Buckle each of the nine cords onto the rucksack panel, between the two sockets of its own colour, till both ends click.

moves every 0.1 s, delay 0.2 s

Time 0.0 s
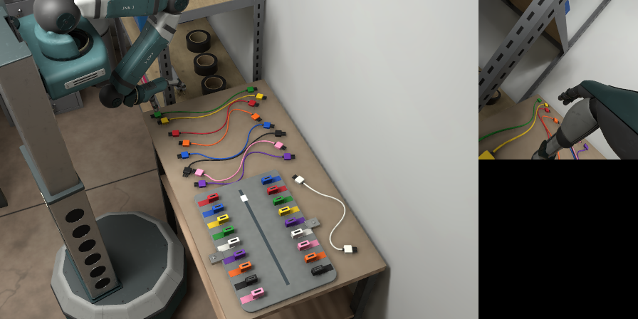C550 R437822588537588530575453547096t515488623i521606624m504606625e450726591

hold
Rm500498500
Ri498500500m500481499
Ri496500500m500456485
Ri495500500m501444462
Rm502457456
Ri498500500m502481467
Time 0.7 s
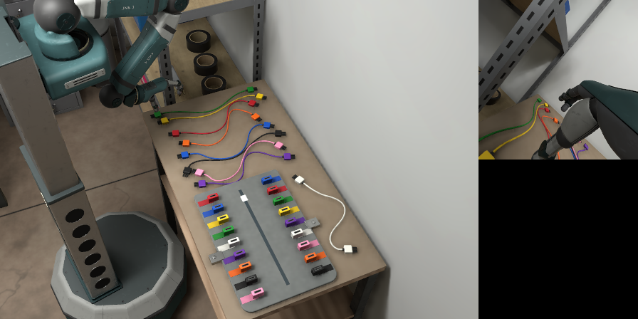C550 R437822588537588530575453547087t515488623i519605624m504574618e450726591

Rm501495486
Rm501499493
Rt500501500i499499500m500500495
R506499503500500501500t500511501i499489501
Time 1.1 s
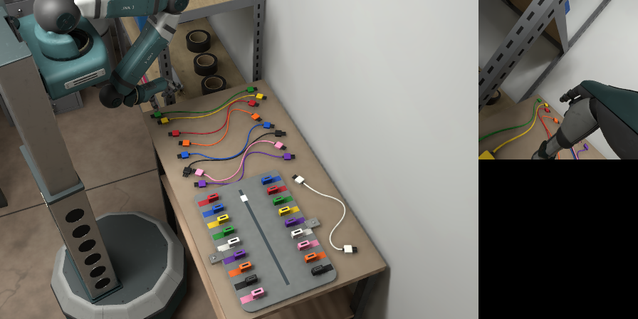C550 R437822588537588530575453547072t515488623i516605624m506544579e450726591

R514498509500501502500t500514501
R525497516499501504500t500515501i500485501
R534495521499502505500t500513500i500487500
R540490524499502506500t500513500i500487500
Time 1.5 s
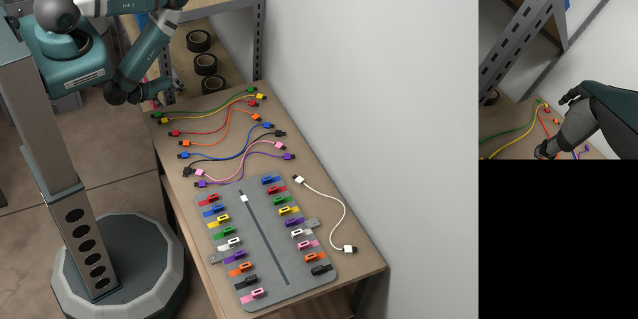C550 R441822590535589530576454546055t515499624i515595625m506544574e450723591

R543485526498503506500t500513500i500489500
R544480525498503507500t500502500i500499500
R543476524498503507500t500509499i501491499m500500499
R540471522499503507500t500502500i500495500m500500501
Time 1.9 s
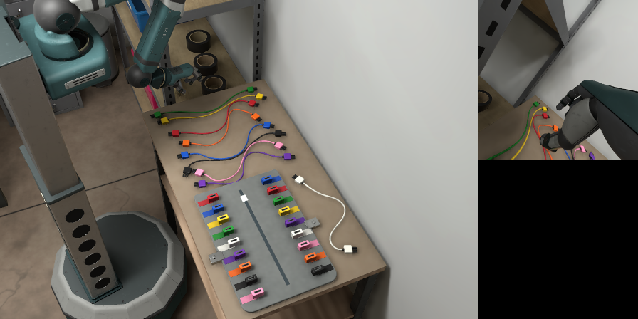C550 R459818601528592527581462544033t515514624i515579625m506544574e452702591

R538466520499503507500t500503500
R535462517498503506500t500501500m500500501
R532459515498503506500t501514498i502487498m500500498
R529456513498503507500t500501500i500499500m500500499
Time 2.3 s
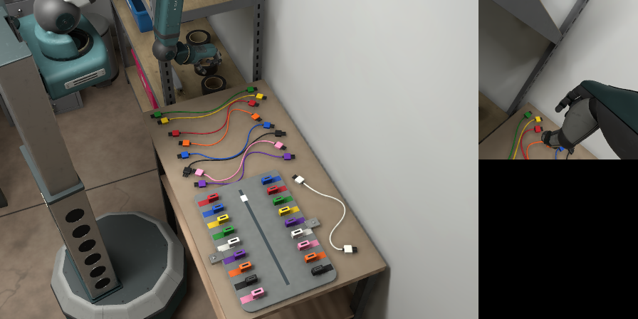C550 R476804610520595524587472541027t515517624i515575625m506544575e449678587

R525454510499503507500t501509499i501491499m500500498
R521452507499503506500t499495501i499506501m500500501
R518449505498503506500
R514448503498503506500
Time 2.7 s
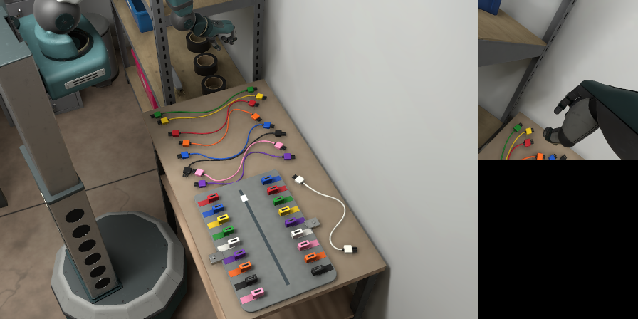C550 R487785615511597521591481537017t516524624i516568625m506544573e441657580

R510448501499503506500
R507447499499503506500t500499500
R503447496499503505500
R500450495498502505500
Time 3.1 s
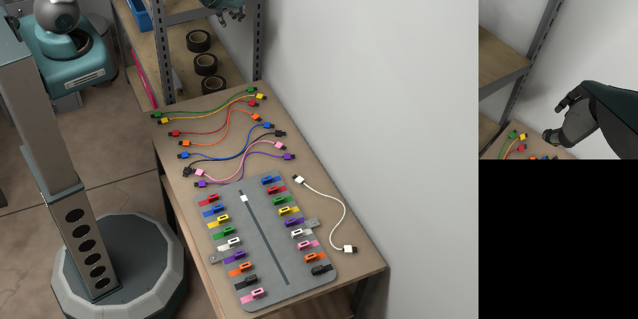C550 R492763616504598519594490533024t515520624i516573625m506544574e428640571

R498453494498502505500
R497463495499502504500
R497473496499502503500
R499484498
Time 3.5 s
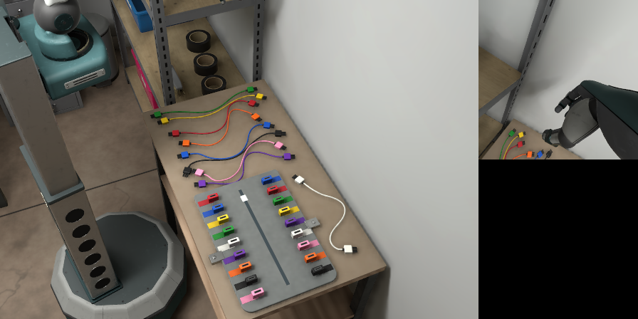C550 R492741614497598517595497530024t515520624i516573625m506544574e414629562

hold
R501499500500500500500
hold
hold
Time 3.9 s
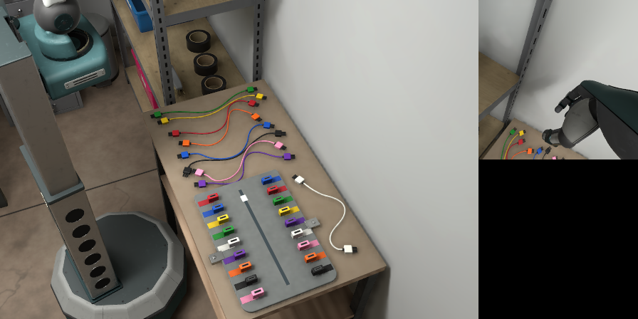C550 R491736613495598517596500529024t515520624i516573625m506544574e409627559

B500500498
B499500494
B498500487
B498500481
B497500474
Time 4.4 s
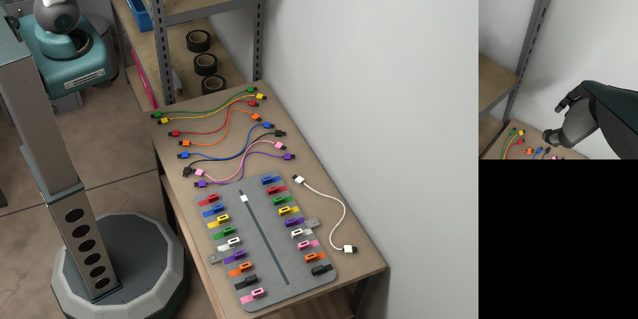C550 R492736612495598517596500528024t515520624i516573625m506544574e409627559

B496500468
R500500499 B495500463
B495500458
B494500452
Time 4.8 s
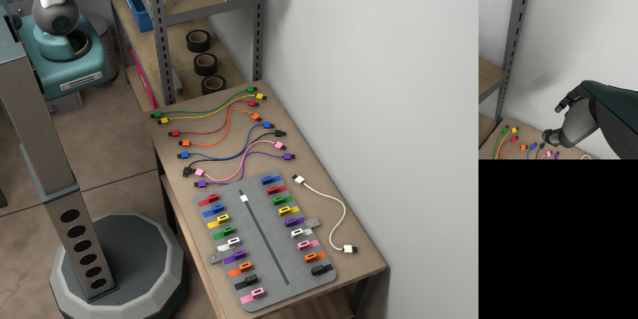C550 R496736602497598517598500521024t515520624i516573625m506544574e410627555

B493500446
B493500441
R500500499 B492500438
B492501433
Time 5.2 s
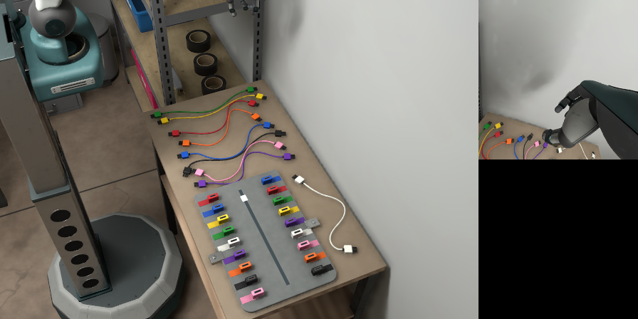C550 R502736582499599517600500507024t515520624i516573625m506544574e410627548

B491501429
B491501426
B490501424
B490501421
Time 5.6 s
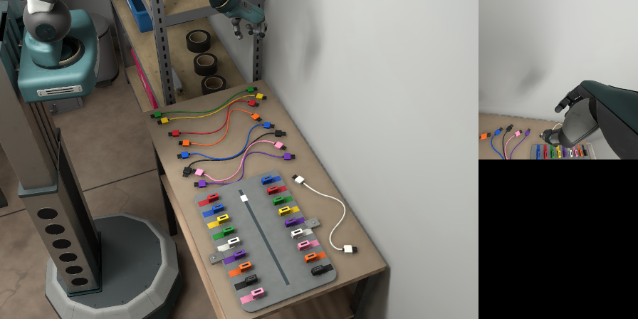C550 R505736553503599517599500487024t515520624i516573625m506544574e409627538

R500500499 B490501418
B490501417
B489501416
B489501415
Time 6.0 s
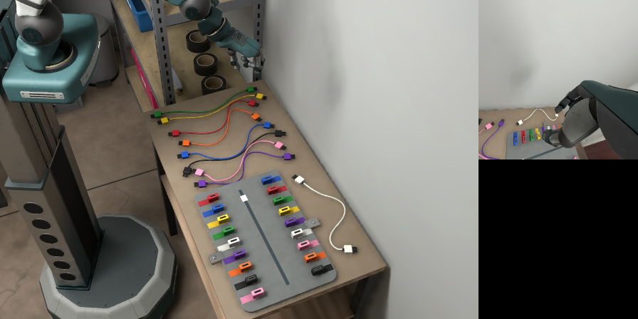C550 R502736518507599516593500464024t515520624i516573625m506544574e404627527

R499499500 B489501415
B490501414
B490501416
B490501417
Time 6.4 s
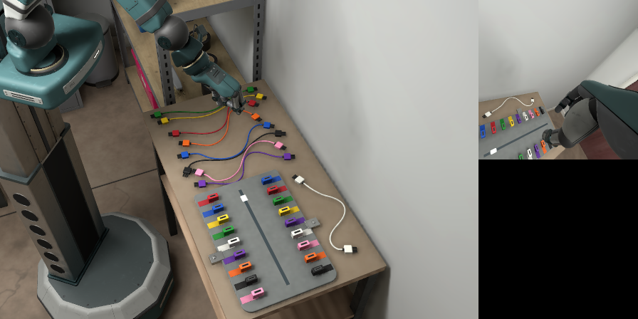C550 R489736483510599514581500441024t515520624i516573625m506544574e397627516

B489501418
B490501421
B491501423
B491501426
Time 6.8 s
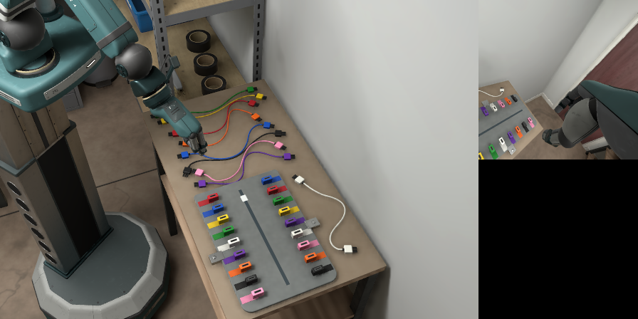C550 R468736452514599511564500423024t515520624i516573625m506544574e387627508

B491501429
B492501433
B492501437
R500500500 B492501441
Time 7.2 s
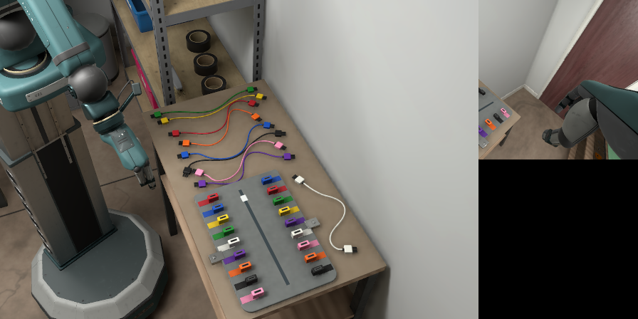C550 R443736431516599507545500410024t515520624i516573625m506544574e376627503

B493501446
B495501452
R500500500 B495501457
B495501462
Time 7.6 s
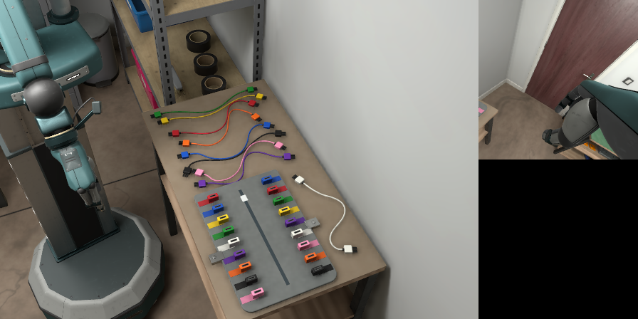C550 R420736418517598504528500404024t515520624i516573625m506544574e367627500

R500500500 B496501468
B497501474
B498501479
B499501486
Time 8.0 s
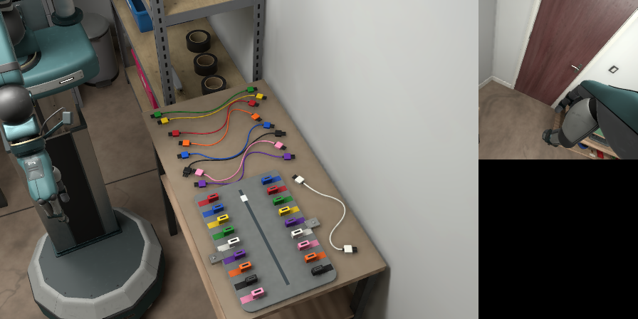C550 R404736412517598502516500401024t515520624i516573625m506544574e361627500

R501500500 B499501492
hold
hold
hold
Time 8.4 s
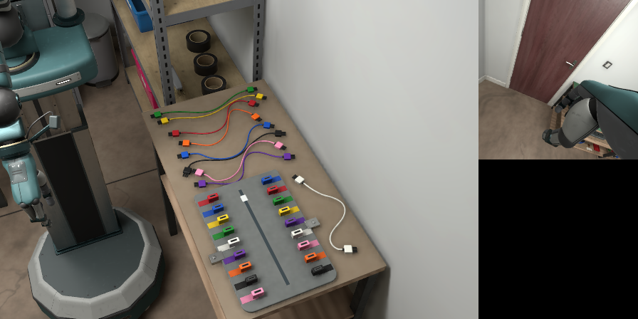C550 R398736410517598502512500401024t515520624i516573625m506544574e359627500

hold
B500500500
R500501500
R500504500e500504500
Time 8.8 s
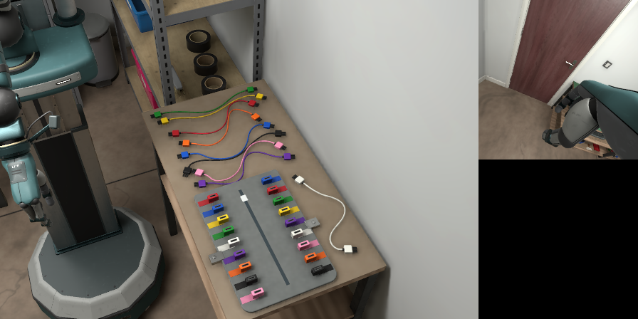C550 R398736410517598502512500401024t515520624i516573625m506544574e359627500

R500508500e500509501
R500512500e500512501
R500514500e500515501
R500517500e500518500
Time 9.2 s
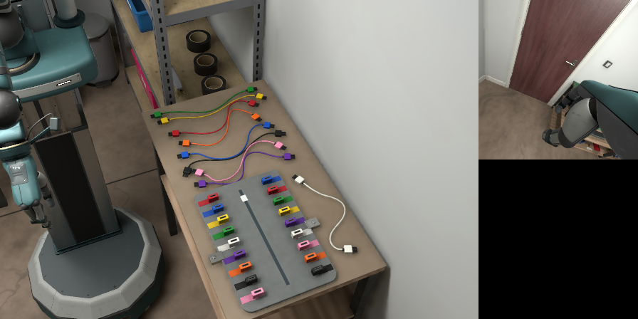C550 R398738410517598502512500401024t515520624i516573625m506544574e359629500

R500520500e500520500
R500523500e501521498
R500525500e501522497
R500524500e501521498
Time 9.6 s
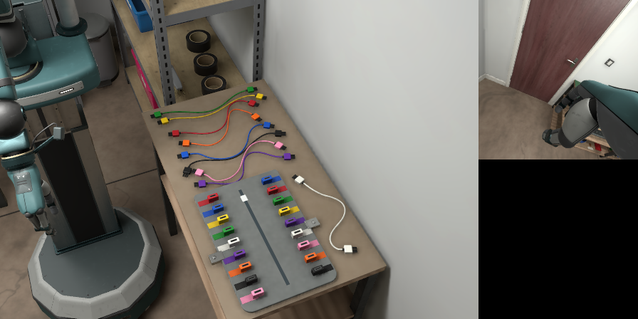C550 R398745410517598502512500401024t515520624i516573625m506544574e359636500

R500521500e500520500
R500520500e500520500
R499520500e500520500
R499519500e500520501
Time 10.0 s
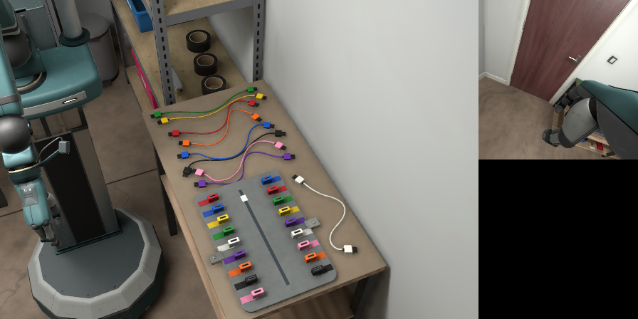C550 R398756410517598502512500401024t515520624i516573625m506544574e360645499

R500520500e500520501
R500521500e500521500
R500520500e500521500
R500521500e500521500
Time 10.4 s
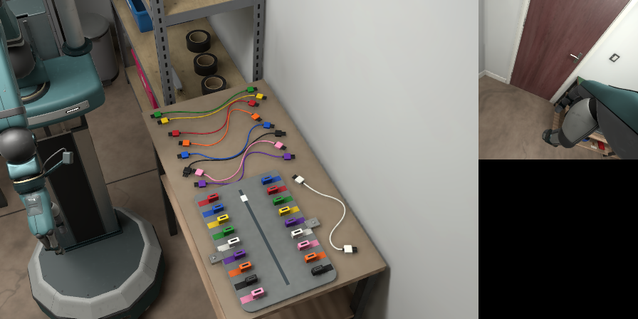C550 R398764410517598502512500401024t515520624i516573625m506544574e359654499

R500520500e500521500
R500521500e500521500
R500520500e500521500
R500520500e500520500
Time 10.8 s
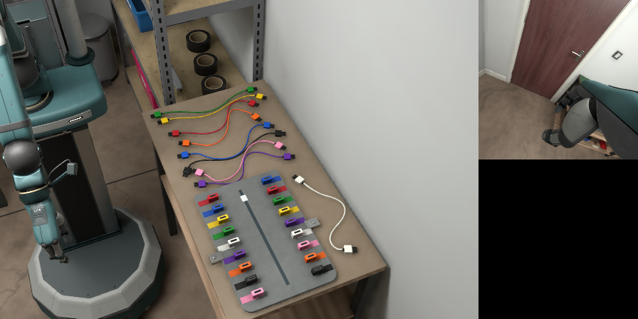C550 R398774410517598502512500401024t515520624i516573625m506544574e359663499

R500520500e500520500
R500520500e500520501
R500521500e500521500
R500520500e500521500
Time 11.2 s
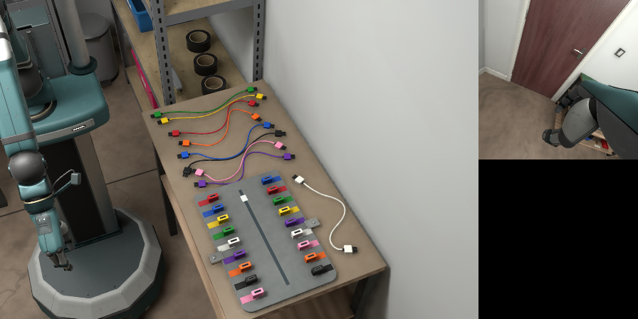C550 R398783410517598502512500401024t515520624i516573625m506544574e359672499

R500520500e500521501
R500521500e500521500
R499521500e500521500
R499521500e500521500
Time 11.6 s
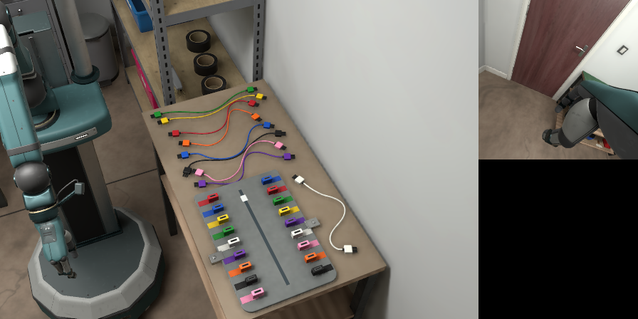C550 R398791410517598502512500401024t515520624i516573625m506544574e359681499

R500521500e500521500
R500522500e500521499
R500520500e500520500
R500519500e500520501
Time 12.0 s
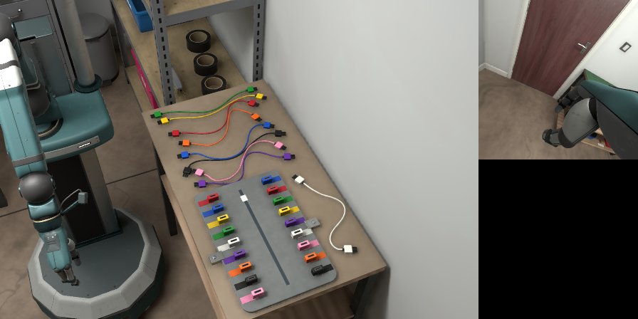C550 R398801410517598502512500401024t515520624i516573625m506544574e359691499

R500521500e500521500
R500521500e500521500
R500520500e500520500
R500519500e500520500
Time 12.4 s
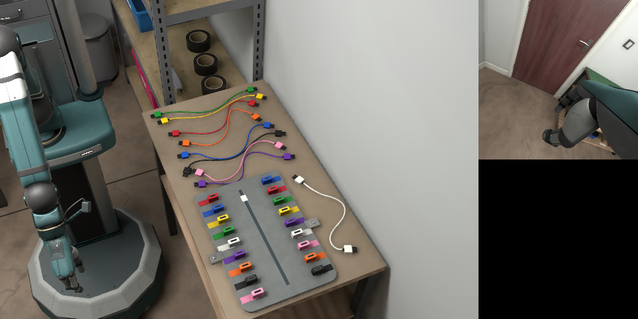C550 R398810410517598502512500401024t515520624i516573625m506544574e359700499

R500520500e500520500
R500520500e500520500
R500519500e500520501
R500519500e499520501
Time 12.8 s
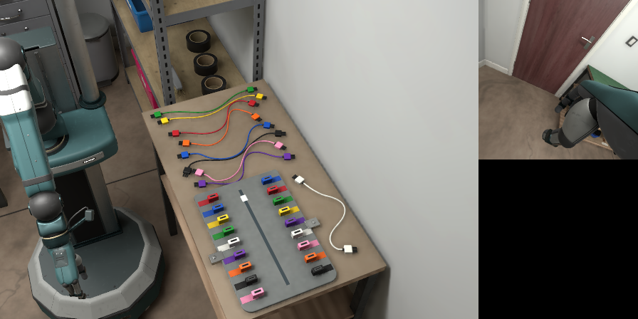C550 R398819410517598502512500401024t515520624i516573625m506544574e359708499

R500517500e499520502
R500515500e499519504
R500511500e499514502
R500507500e500508501
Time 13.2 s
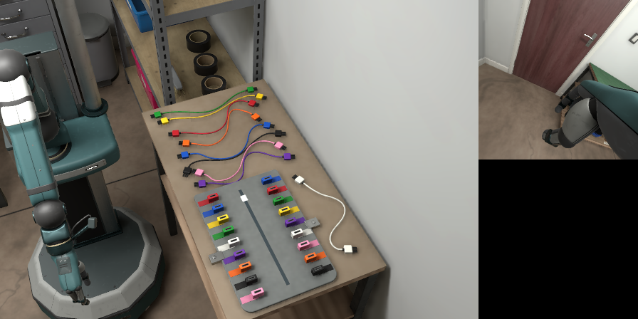C550 R398827410517598502512500401024t515520624i516573625m506544574e359717499

R499505500e500504499
hold
R500501500
hold
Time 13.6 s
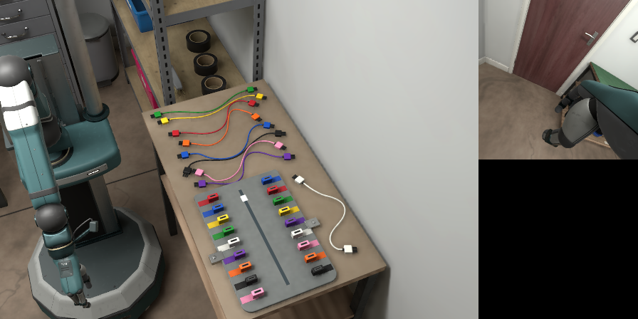C550 R398830410517598502512500401024t515520624i516573625m506544574e359721500

hold
R506500508500499500500
R513500517500497499500
R521500526500495498500
R527500533500494498500
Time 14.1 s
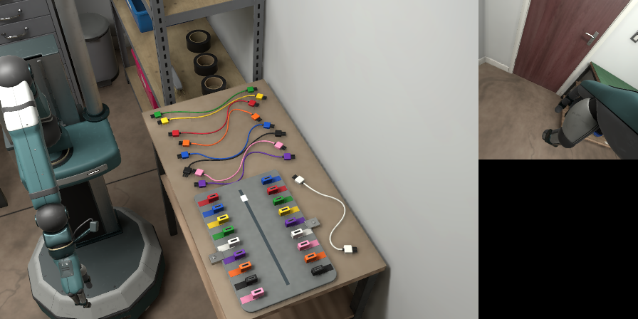C550 R398830411518598502512500401024t515520624i516573625m506544574e359721501

R531500539500493497500
R533499541501492497500
R534499542501492497500
R535500542501491497500
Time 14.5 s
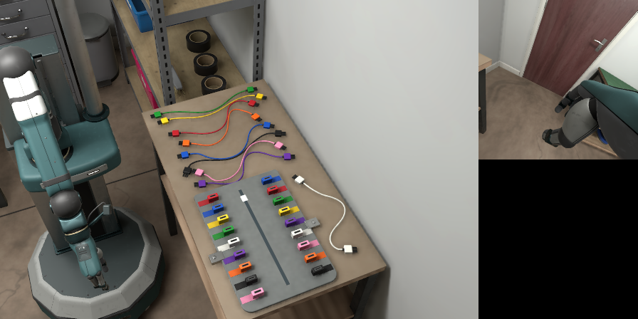C550 R409830424520598503521498402024t515520624i516573625m506544574e360719507

R535500543501490497500
R536500543502490497500
R536499543502490497500
R536499543502490497500
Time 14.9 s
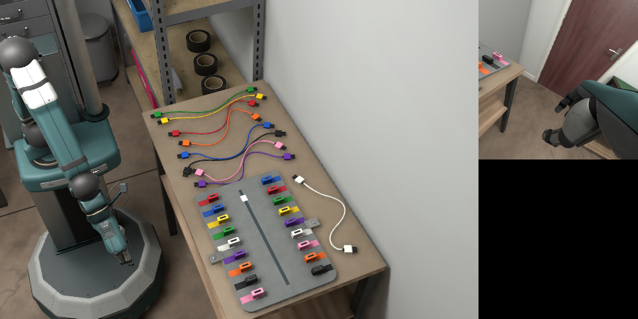C550 R423830442523597506533498406024t515520624i516573625m506544574e360718514

R535500544502490497500
R536499544502489497500
R536499544502489497500
R536499544502490497500
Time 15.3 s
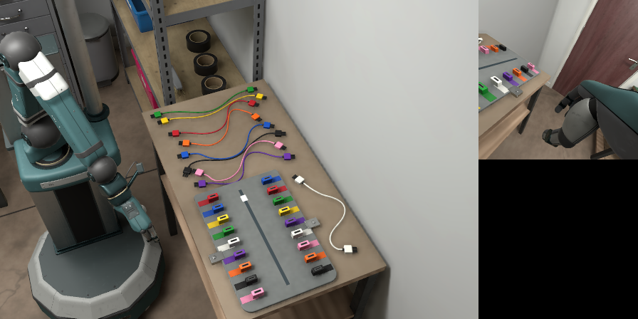C550 R437830459526596512547499412024t515520624i516573625m506544574e362717518

R536499543502490497500
R536500544502490498500
R535500544503490498500
R535499544503491498500
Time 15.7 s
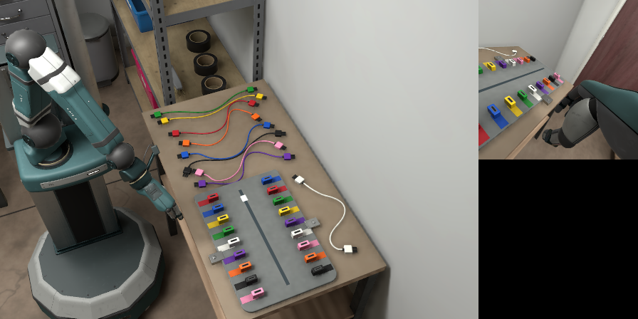C550 R452829477527595518560498420024t515520624i515573625m506544574e365718520

R535499544503491497500
R536499544502491497500
R535500544503492498500
R534500543503492498500
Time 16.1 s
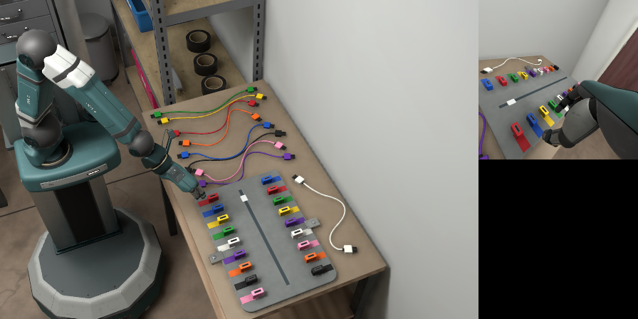C550 R466829495526593525570499429024t515520624i516573625m506544574e371719521

R532499540503493498500
R528499536503494498500
R522500528502496499500
R515500520501497499500
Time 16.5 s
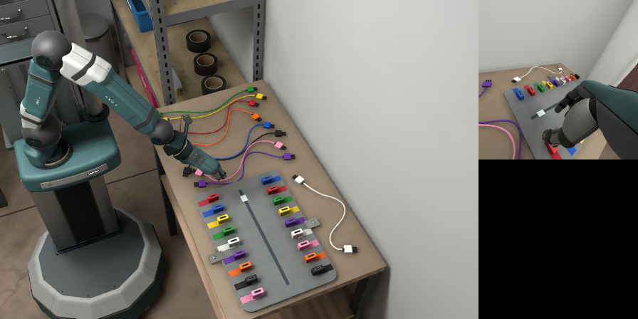C550 R480829512525592531578500437024t515520624i515573625m506544574e380721524

R508499512
hold
R500500501500500500500
hold
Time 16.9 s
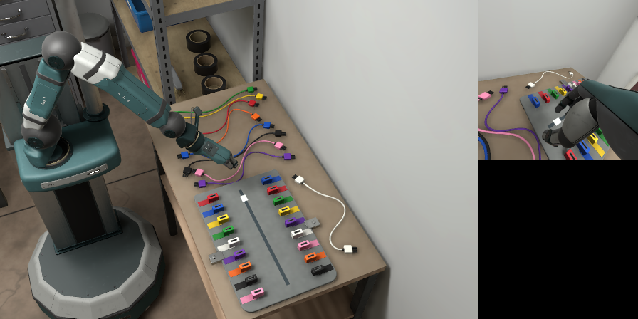C550 R487828521525591534581500441024t515520624i515573625m506544574e384723526

R501501501
R505503507502501498500
R510507513504501496500
R515512521505501494500
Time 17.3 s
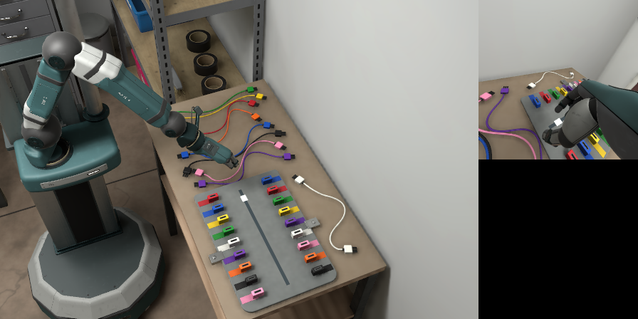C550 R488829522525590534581500441024t515520624i515573625m506544574e384723526

R519515526507501493500
R523517531509502491500
R526519534510502491500
R526520535511502491500
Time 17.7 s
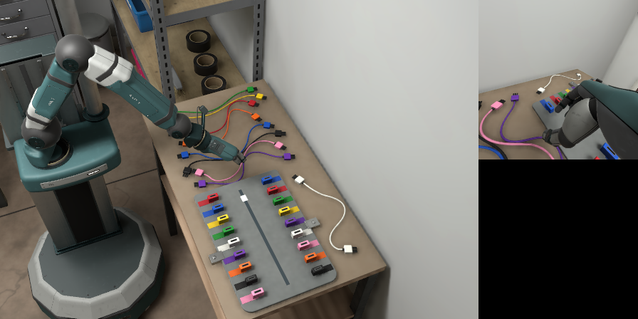C550 R495834532534585541579498439024t515520624i515573625m506544574e391727527

R526520536511502491500
R526520536512501491500
R525520534512501491500t500506500i500494500
R523519530511501492500t500512500i500488500
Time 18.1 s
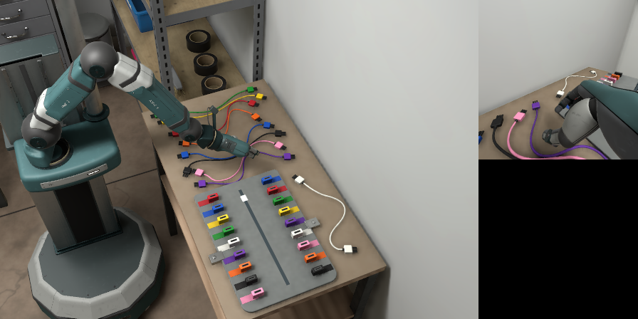C550 R507842547545572553578498437024t515520624i515573625m506544574e404736532

R520517526510501494500t500512500i500488500
R515514520508501495500t500511500i500489500
R510510513505500496500t500503500
R504505506t500503500
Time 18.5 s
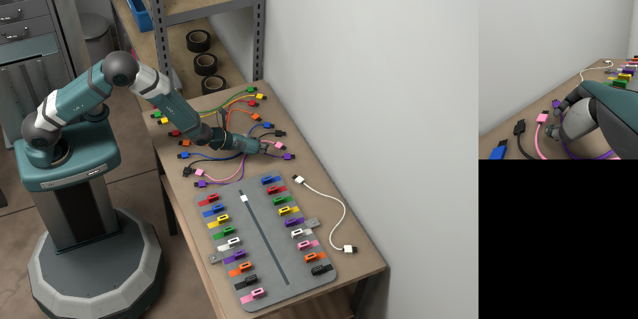C550 R517849560553558562576500436008t515530624i516563626m506544574e415748538

R501502502t500502499i501496499
Rt501508498i502491497m500500498
Rt500502499i500497499m500499500
R500500501t501506498i501494498m500500498
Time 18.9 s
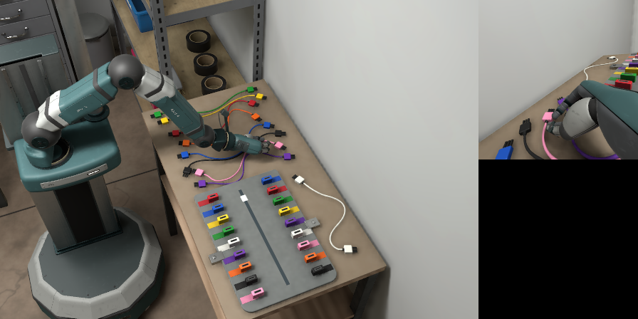C550 R519852563554555564576500436000t515535624i516556625m506544574e418753539

R502501510500499500500t500509497i501492497m500500497
R505503520500497500500t501509497m500500497
R507507529500496500500t500504499i501496499m500500497
R507511532500495500500t500496502i499507502m500500502
